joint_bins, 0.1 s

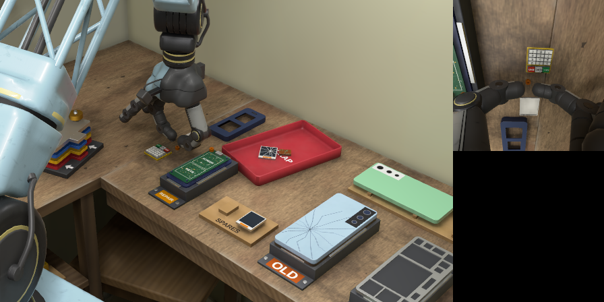R joints -11 47 13 94 -12 39 -53, 735 253 19, 0 4 -100, 15 99 4, 10, tips 0 -18 158, 30 124 157, 0 16 160, -30 124 158. Torso joints 475. Camera -268 -545 806, 70 47 -53, 57 -82 2

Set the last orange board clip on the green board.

128 129 128 128 128 128 128 17 128 128 128 128 128 128 128 128 128 128 128 128 128
